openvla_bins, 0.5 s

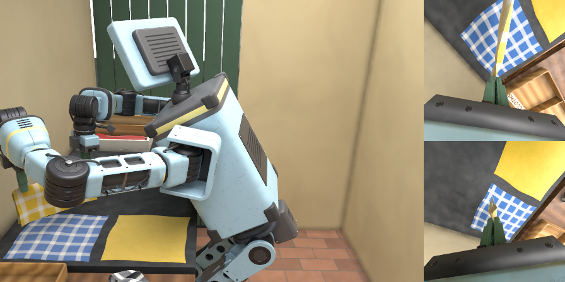R -414 91 1312, -7 96 27, 65 25 -71, 2. L -556 136 1183, -2 93 37, 65 29 -70, 2. Base. Camera 1569, 3 -93 -36

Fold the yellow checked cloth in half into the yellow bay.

128 128 128 128 128 128 5 128 128 128 128 128 128 6 120 112 119
